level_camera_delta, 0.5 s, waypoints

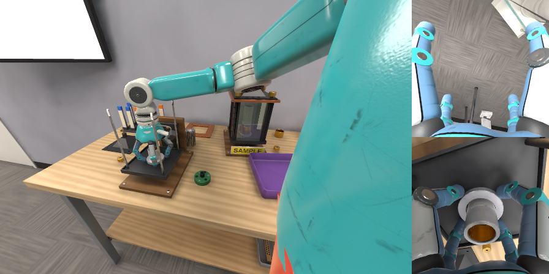R -172 285 380, -1 100 1, -95 -1 -30, 58, tips 0 -35 123, 35 0 122, 0 36 123, -36 0 123. L -351 -28 -246, -1 100 0, 58 1 81, 126, tips 0 73 123, 73 0 123, 0 -73 123, -73 0 123. Base. Head -54 29. Camera 1122, 0 48 88, 100 0 0

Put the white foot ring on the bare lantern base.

R501463500500500500518t500491500i510500501m500509500r491500500 L500500500 E500500
